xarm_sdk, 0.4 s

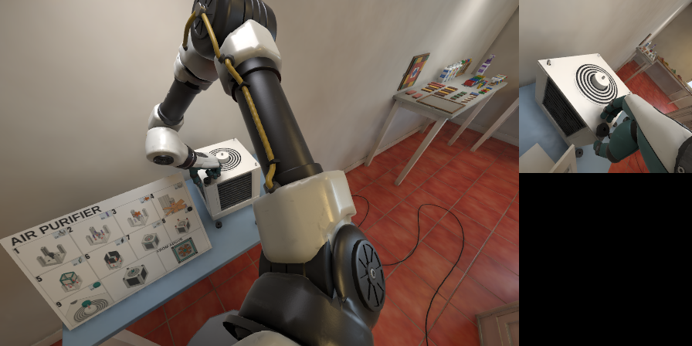R 401 -437 223, 0 0 -100, -24 -97 0, 42, tips 15 18 124, 24 75 125, 7 75 125, -10 41 64, -22 40 58. Base. Head -64 42. Camera 43 -80 703, 30 -66 -68, -90 -44 3
arm.set_servo_cartesian([401.5, -437.1, 222.9, 179.9, 0.0, -13.8])
arm.set_gripper_position(368)
arm.move_thumb(14.7, 18.4, 123.9)
arm.move_index(24.2, 74.5, 125.0)
arm.move_middle(6.5, 75.3, 125.0)
arm.move_ring(-9.9, 41.0, 63.9)
arm.move_little(-21.8, 39.8, 57.9)
base.move(0.0, 0.0, 0.0)
head.move(-63.9, 42.0)

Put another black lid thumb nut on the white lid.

arm.set_servo_cartesian([401.0, -437.5, 232.8, 179.9, 0.0, -13.8])
arm.set_gripper_position(371)
arm.move_thumb(14.6, 17.7, 124.3)
arm.move_index(24.2, 75.3, 124.9)
arm.move_middle(6.1, 75.5, 125.2)
arm.move_ring(-9.9, 40.0, 65.7)
arm.move_little(-21.0, 39.2, 59.5)
base.move(0.0, 0.1, 0.0)
head.move(-63.8, 42.0)
